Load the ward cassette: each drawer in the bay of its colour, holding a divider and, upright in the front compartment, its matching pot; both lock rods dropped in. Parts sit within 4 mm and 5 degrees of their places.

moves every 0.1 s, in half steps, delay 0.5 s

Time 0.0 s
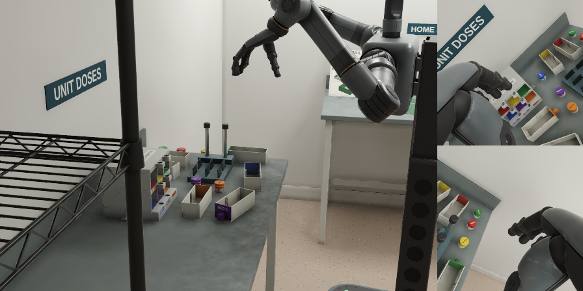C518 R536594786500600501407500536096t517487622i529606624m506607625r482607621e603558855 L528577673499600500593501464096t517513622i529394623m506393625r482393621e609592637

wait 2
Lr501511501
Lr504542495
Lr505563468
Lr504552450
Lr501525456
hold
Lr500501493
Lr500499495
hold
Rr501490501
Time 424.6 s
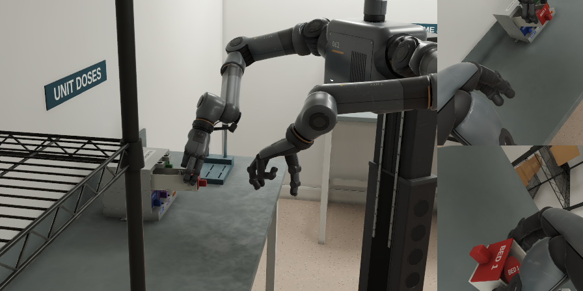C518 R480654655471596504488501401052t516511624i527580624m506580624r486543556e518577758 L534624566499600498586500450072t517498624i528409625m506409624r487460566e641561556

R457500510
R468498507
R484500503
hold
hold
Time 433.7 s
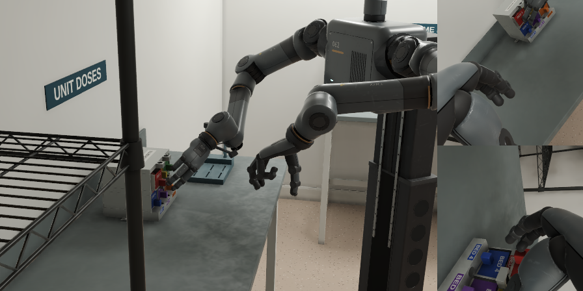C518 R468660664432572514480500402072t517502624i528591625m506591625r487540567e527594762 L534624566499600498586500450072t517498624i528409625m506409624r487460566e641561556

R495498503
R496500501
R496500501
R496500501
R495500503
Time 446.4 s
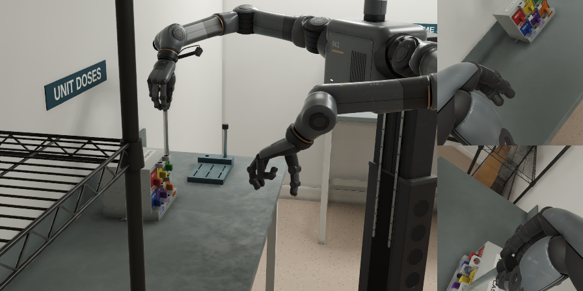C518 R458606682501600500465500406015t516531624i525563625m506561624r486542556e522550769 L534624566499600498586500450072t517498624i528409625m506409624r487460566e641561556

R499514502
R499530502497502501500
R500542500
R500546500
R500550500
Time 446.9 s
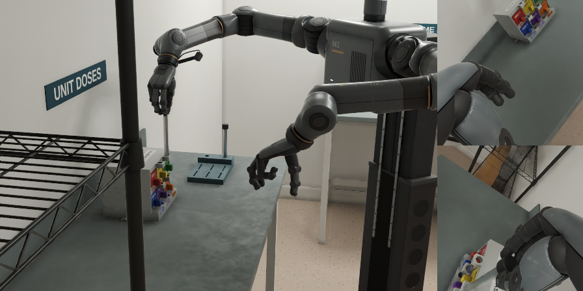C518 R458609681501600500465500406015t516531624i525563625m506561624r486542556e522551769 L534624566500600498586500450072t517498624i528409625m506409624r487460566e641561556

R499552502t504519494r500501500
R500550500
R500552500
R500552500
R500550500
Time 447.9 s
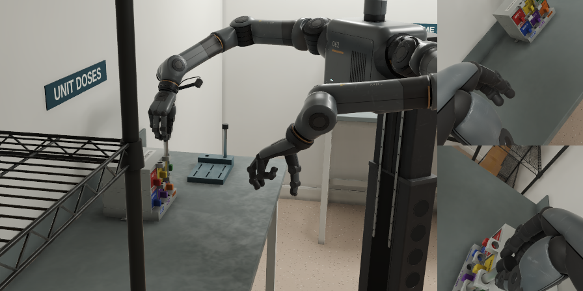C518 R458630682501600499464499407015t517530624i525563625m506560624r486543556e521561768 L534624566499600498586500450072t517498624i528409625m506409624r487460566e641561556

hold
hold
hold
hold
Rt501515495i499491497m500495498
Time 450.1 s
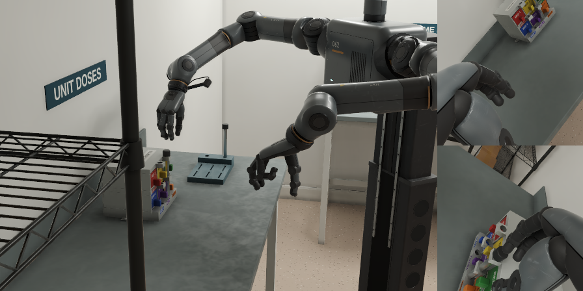C518 R465632694500600499457499410036t517520624i526573624m506573625r487541565e527557776 L534624566500600499586500450072t517498624i528409625m506409624r487460566e641561556

R550502593501514498500
R550502593501516498500
R550502595500516500500
R550500595500516500500e579468510
R550500595500516500500
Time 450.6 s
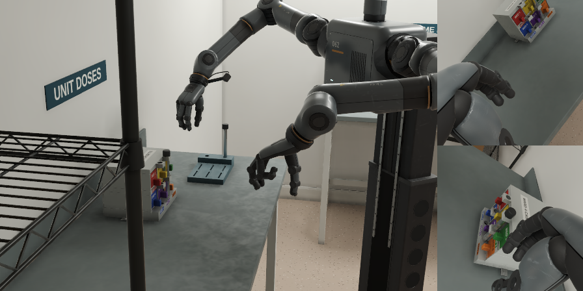C518 R478631719499600499444499417036t517520624i526573624m506573625r487540566e547543790 L534624566500600498586500450072t517498624i528409625m506409624r487460566e641561556

R550502593502514501500
R551506592503514499500
R546508586501514498500
R537518568501512498500
R526530550501510498500
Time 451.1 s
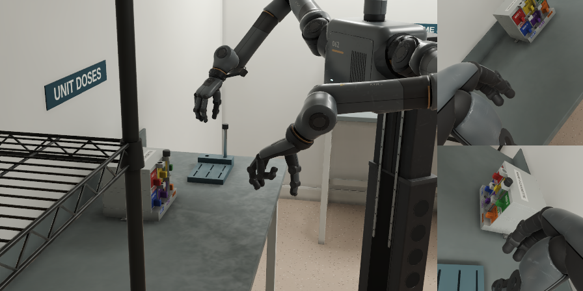C518 R492631744500600499432499426036t517520624i526573624m506573625r487540566e567530793 L534624566500600498586500450072t517498624i528409625m506409624r487460566e641561556

R514538528
R505536512502504501500
R499522502502502501500
hold
hold
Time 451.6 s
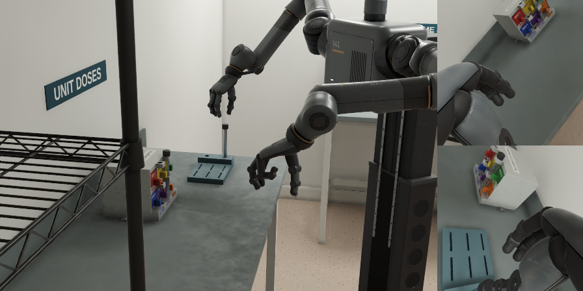C518 R503633764500600500424499435036t517520624i526573624m506573625r487540566e584528794 L534624566499600498586500450072t517498624i528409625m506409624r487460566e641561556

hold
hold
hold
Re510514503
Re517526507
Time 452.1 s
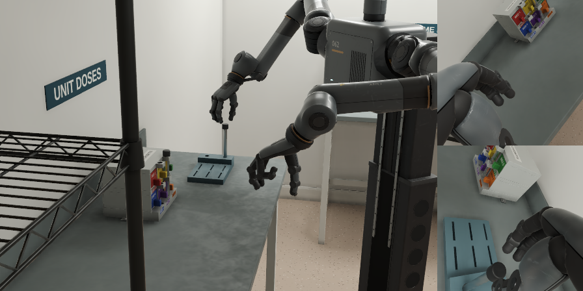C518 R505640768500600500422500437036t517520624i526573624m506573625r487540566e585531795 L534624566500600498586500450072t517498624i528409625m506409624r487460566e641561556

Re518530508
Re521530507
Re525534506
Re525536506
Re523538505
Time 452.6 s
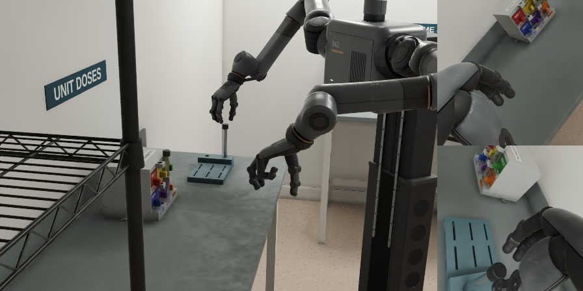C518 R505640768500600500422500437036t517520624i526573624m506573625r487540566e585532795 L534624566500600498586500450072t517498624i528409625m506409624r487460566e641561556

Re526542504
Re518532502
hold
hold
R500500500
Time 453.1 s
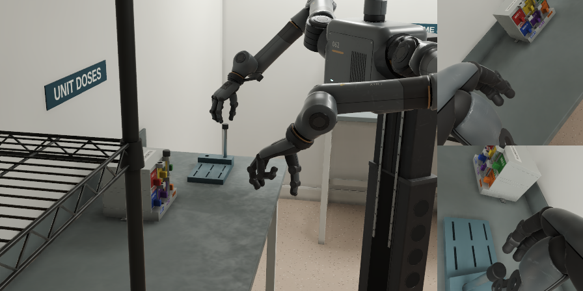C518 R505640768500600500422500437036t517520624i526573624m506573625r487540566e592541797 L534624566499600498586500450072t517498624i528409625m506409624r487460566e641561556

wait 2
R500510500
R498524499e484502503
R498530499
R498530499e466486502
R500520500e466474500
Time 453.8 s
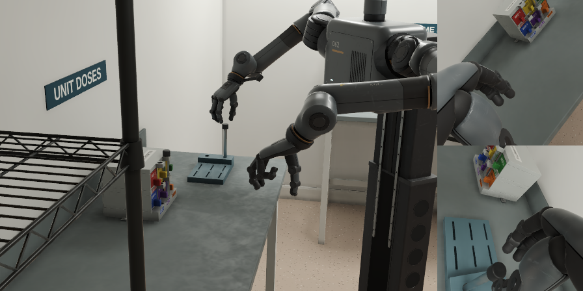C518 R505640768500600500422500437036t517520624i526573624m506573625r487540566e595547798 L534624566500600498586500450072t517498624i528409625m506409624r487460566e641561556

R502510501e485488500
Re500500500
hold
Rt500503499i500499500m500498500
Rt500507499i500496500m500495500
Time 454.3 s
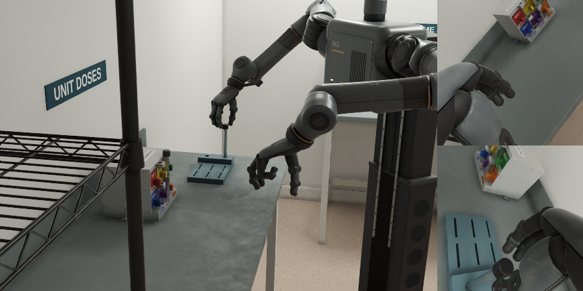C518 R505645767500600500422500437036t517520624i526573624m506573625r487540566e591546798 L534624566499600498586500450072t517498624i528409625m506409624r487460566e641561556

Rm500495500
Ri500496500m500495500
Rt500503500i500496500m500495500
Ri500496500m500495500
Rt500503500i500496500m500495500
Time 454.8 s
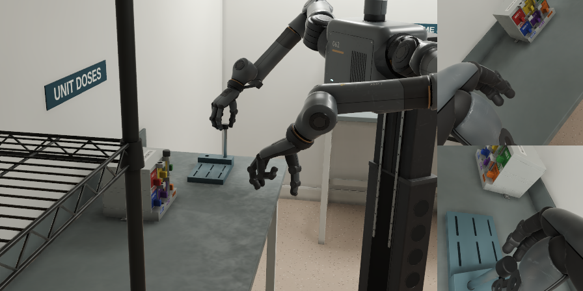C518 R505647768500600500422500437035t517521624i526573624m506573625r487540566e589545798 L534624566499600498586500450072t517498624i528409625m506409624r487460566e641561556

Rt500503500i500496500m500495500
Rt500501500i500498500m500495500
Rt500499500i500501500m500499500
Rt500506498i500498499m500498498
Rt501513496i500495498m500496497r500500497
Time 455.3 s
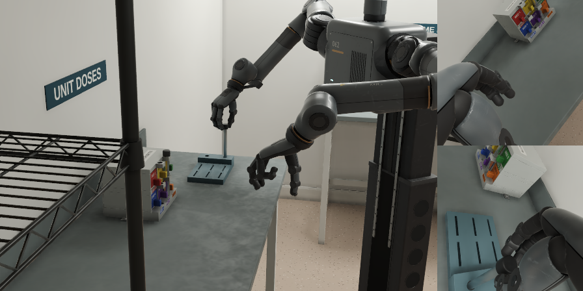C518 R505647767500600500422500437021t517528623i525566624m506564625r487540566e589545798 L534624566499600498586500450072t517498624i528409625m506409624r487460566e641561556

Rt501511497i500495499m500496498
R500486500t501512497i500494499m500495498r500500497
R500468500r500500497e502470494
R501454498r500500497e503458490
R501448498i499493498m500494498r500500497e506454487
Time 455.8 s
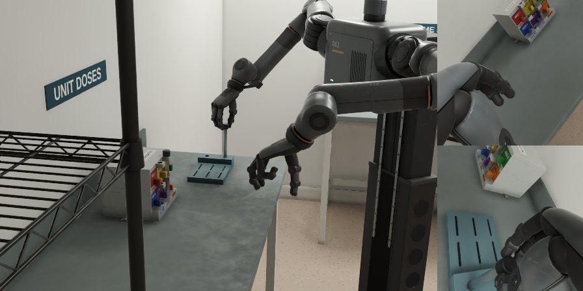C518 R505647768500600500422500437017t517529623i525565624m506561624r487540566e589545798 L534624566499600498586500450072t517498624i528409625m506409624r487460566e641561556

R501440498500498500500t501513497i499492498r500500497e509454484
R499432496500494500500t501515496i499491497m500493497e514456483
R495420488500492500500t501516495m500493497r500501498
R490410480500490500500r500501498
R484408465498490499500
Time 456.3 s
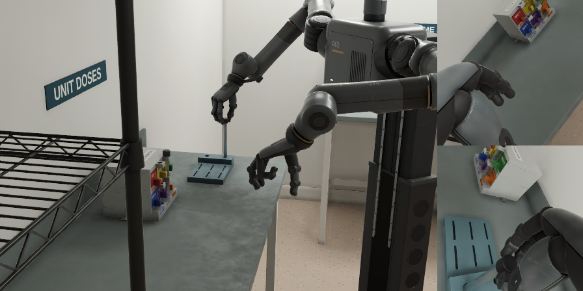C518 R505640767500600500422500437015t517531623i525565625m506560624r487540561e590540797 L534624566500600498586500450072t517498624i528409625m506409624r487460566e641561556

R478414455498490499500
R473422441501488498500r500501499e485484493
R465432430500488500500
R460446420500488500500
R460456416498488499500
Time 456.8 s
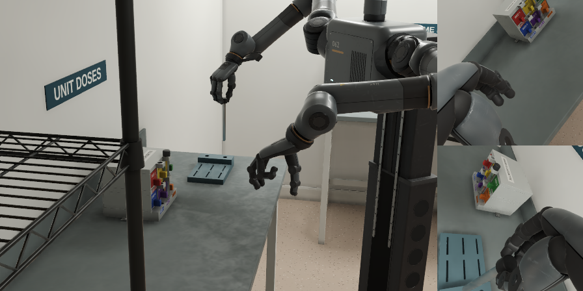C518 R503619764500600500426500432015t517531623i525564624m506560624r487541557e594528793 L534624566499600498586500450072t517498624i528409625m506409624r487460566e641561556

R457466411498488499500
R456474406500488500500
R457482405500488500500
R454486406499490502500
R453492403499490502500
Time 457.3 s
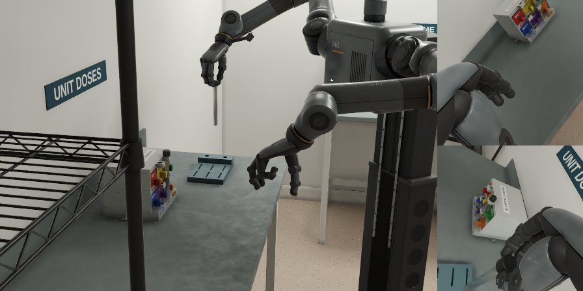C518 R495601747500600501434501425015t517531623i525564624m506560624r486542556e588523791 L534624566499600498586500450072t517498624i528409625m506409624r487460566e641561556

R455496404499488502500
R455498404497488501500
R454498406497488501500e400566470
R455498404500488500500
R456496402501488503500
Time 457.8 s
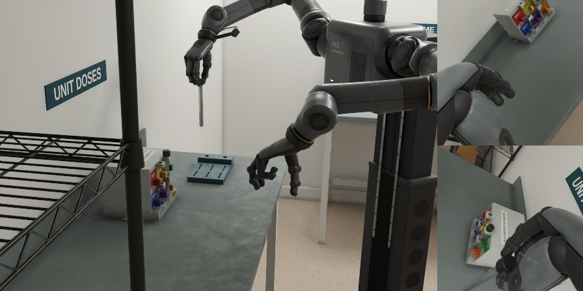C518 R482595722501600501442501418014t517531623i525564624m506560624r486542556e567526791 L534624566499600498586500450072t517498624i528409625m506409624r487460566e641561556

R457500403499490502500
R457498403499490502500
R458502407500488500500
R459504411499488502500
R465514426499490502500
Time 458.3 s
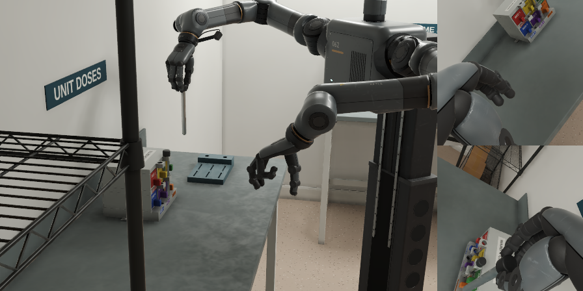C518 R470595696501600501452501412014t517531623i525564624m506560624r486542556e539543785 L534624566499600498586500450072t517498624i528409625m506409624r487460566e641561556

R476526444499492502500
R486534470
R495534490499498502500
R499522502
R501508503
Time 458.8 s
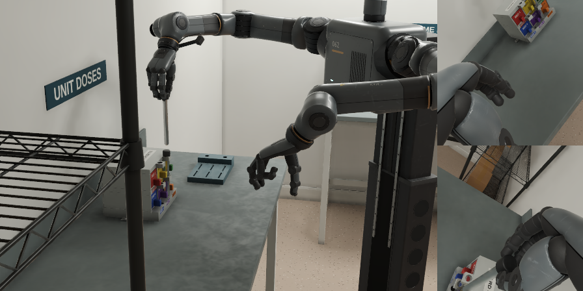C518 R458596671500600501461501408014t517531623i525564624m506560624r486542556e519554765 L534624566500600498586500450072t517498624i528409625m506409624r487460566e641561556

hold
Rt503515495i499490497r500501500
hold
hold
R499508504496500501500
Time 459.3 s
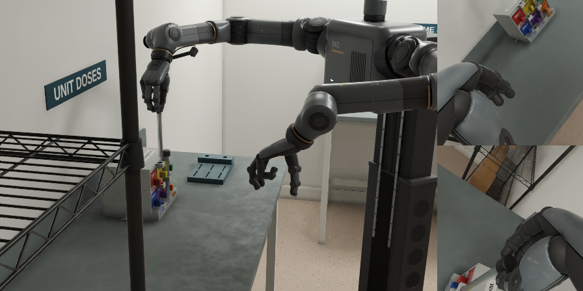C518 R455603665500600501464501407014t517531623i525564624m506560624r486542556e515558757 L534624566500600498586500450072t517498624i528409625m506409624r487460566e641561556

R496516505494500500500
R497518503
R500516500
R501518498
R501516498
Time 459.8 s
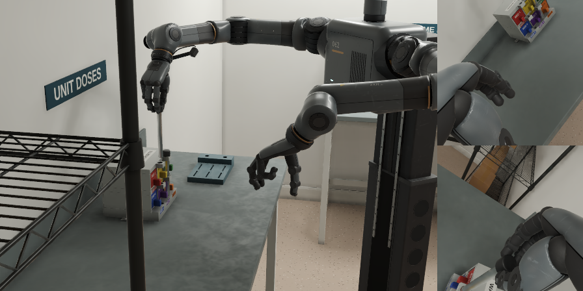C518 R455603665500600501464500407014t518531623i525564624m506560624r486543556e515558757 L534624566500600498586500450072t517498624i528409625m506409624r487460566e641561556

hold
R501502503t500515495
hold
hold
R500514500
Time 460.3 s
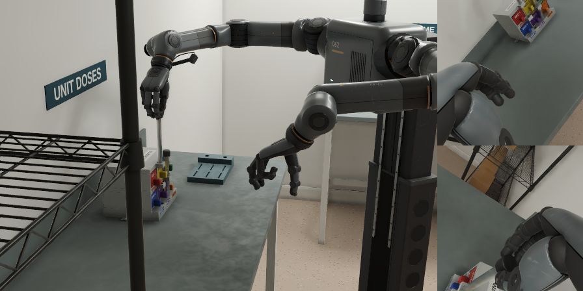C518 R455609666500600498464498407014t518531623i525564624m506560624r486543556e515561758 L534624566500600498586500450072t517498624i528409625m506409624r487460566e641561556

R500532500
R500544500
R498546499499500502500
R500550500
R500552500
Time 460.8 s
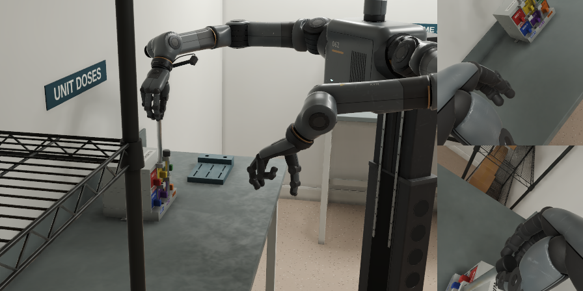C518 R455609666500600498464498407014t517531623i525564624m506560624r486543556e515561758 L534624566500600498586500450072t517498624i528409625m506409624r487460566e641561556

R501552503
R500550500
R500552500
R500550500
R502550501
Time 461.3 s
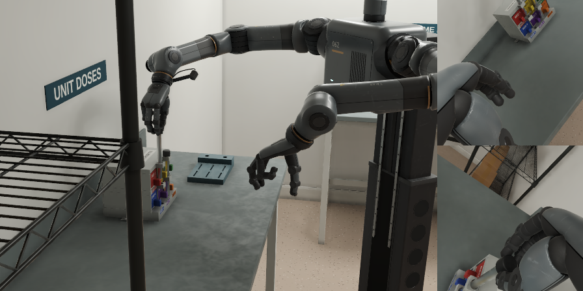C518 R455622666499600498464498407014t517531623i525564624m506560624r486543556e516566758 L534624566500600498586500450072t517498624i528409625m506409624r487460566e641561556

R500544500
R500536500
R501526498
R500514500
hold
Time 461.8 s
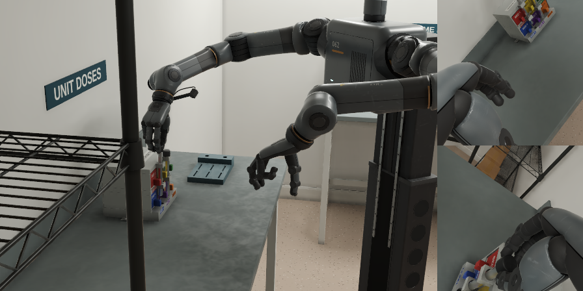C518 R455636666499600498464498407014t517531623i525564624m506560624r486543556e516572756 L534624566499600498586500450072t517498624i528409625m506409624r487460566e641561556

hold
hold
hold
Rt501512497i499493498m500496498
R500498500t500504499i500497499m500498499
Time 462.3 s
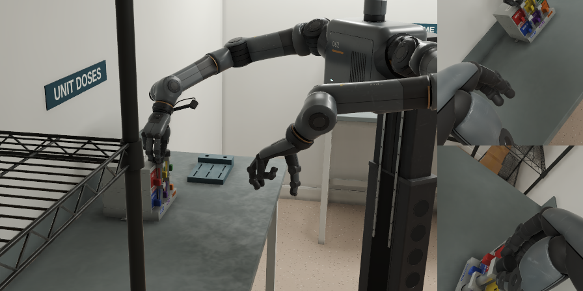C518 R455643666499600498464498407014t517531623i525564624m506560624r486543556e516577755 L534624566500600498586500450072t517498624i528409625m506409624r487460566e641561556

R500496500t500499500i500501500m500501500
Rt500499500i500501500m500501500
R502496501t500499500i500502500m500502500
R502494501t500498500i500502500m500502500
R500480500t500494500i501506500m500507500r500499502
R501462503t500493500i501507500m500510500r500499505
R503442509i500504500r500499505
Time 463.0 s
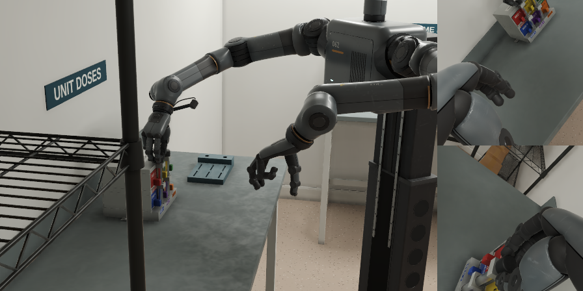C518 R455643666499600498464498407017t517529623i525565624m506561624r486543556e516576755 L534624566500600498586500450072t517498624i528409625m506409624r487460566e641561556

R508432521m500505500r500499505
R514436548r500499505
R521448572r500499504
R525470581r500499503
R523488579
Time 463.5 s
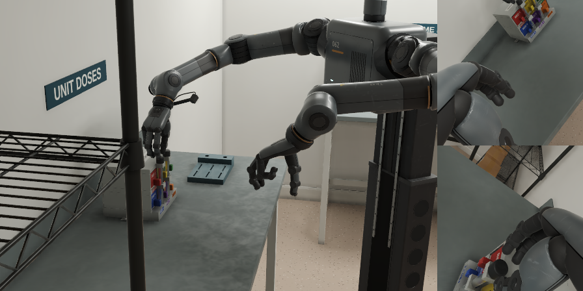C518 R455637666499600498464498407031t517523623i526572625m506569624r487542560e516574756 L534624566500600498586500450072t517498624i528409625m506409624r487460566e641561556

R519504560
R513510540
R507510519
hold
hold
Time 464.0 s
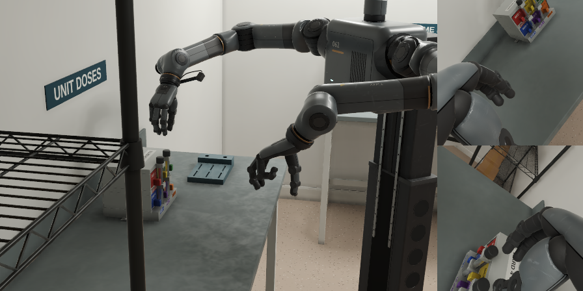C518 R460624682498600498464497407034t517521623i526572625m506572624r487541566e522565769 L534624566499600498586500450072t517498624i528409625m506409624r487460566e641561556

hold
hold
hold
hold
hold
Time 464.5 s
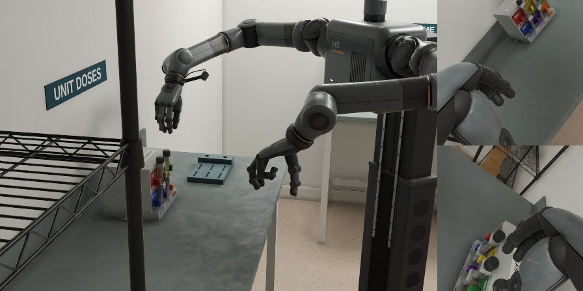C518 R462626689499600498464498407034t517521623i526572625m506572624r487540566e527563776 L534624566500600498586500450072t517498624i528409625m506409624r487460566e641561556

hold
hold
hold
hold
hold
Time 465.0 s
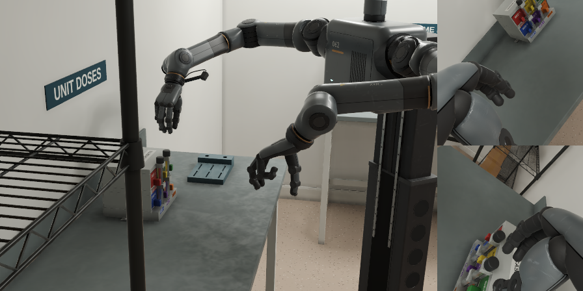C518 R462626689499600498464498407034t517521623i526572625m506572624r487540566e527563776 L534624566499600498586500450072t517498624i528409625m506409624r487460566e641561556

hold
hold
hold
hold
hold
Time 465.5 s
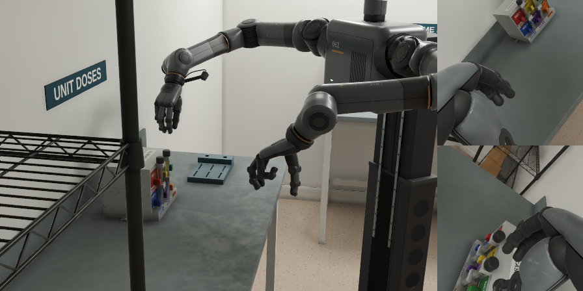C518 R462626689499600498464498407034t517521623i526572625m506572624r487540566e527563776 L534624566499600498586500450072t517498624i528409625m506409624r487460566e641561556

done
